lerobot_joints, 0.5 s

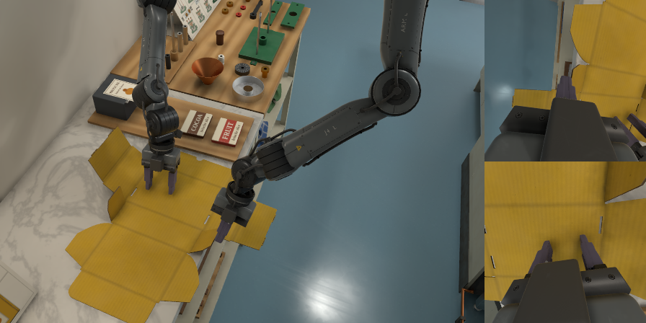R joints 26 17 -58 61 -27 -42 58, 487 -93 18, 29 12 -95, 39 -92 0, 56. L joints 37 28 -76 68 -25 -36 110, 535 156 57, 42 -8 -91, 22 -96 19, 0. Torso joints 671. Base. Camera 1053 523 1078, -56 -35 -75, -57 82 5
{"right_j1.pos": 25.8, "right_j2.pos": 16.7, "right_j3.pos": -58.4, "right_j4.pos": 61.3, "right_j5.pos": -27.4, "right_j6.pos": -42.1, "right_j7.pos": 57.6, "right_grip.pos": 60, "left_j1.pos": 37.5, "left_j2.pos": 27.9, "left_j3.pos": -76.2, "left_j4.pos": 68.3, "left_j5.pos": -25.0, "left_j6.pos": -36.5, "left_j7.pos": 110.2, "left_grip.pos": 0, "t1.pos": 671.0, "forward.pos": 0.0, "left.pos": 0.0, "turn_left.pos": 0.0}

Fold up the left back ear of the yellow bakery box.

{"right_j1.pos": 25.6, "right_j2.pos": 16.2, "right_j3.pos": -59.2, "right_j4.pos": 59.9, "right_j5.pos": -26.1, "right_j6.pos": -41.3, "right_j7.pos": 57.1, "right_grip.pos": 60, "left_j1.pos": 35.0, "left_j2.pos": 28.7, "left_j3.pos": -74.0, "left_j4.pos": 70.1, "left_j5.pos": -17.3, "left_j6.pos": -22.7, "left_j7.pos": 111.5, "left_grip.pos": 0, "t1.pos": 670.4, "forward.pos": -0.1, "left.pos": 0.1, "turn_left.pos": 0.0}
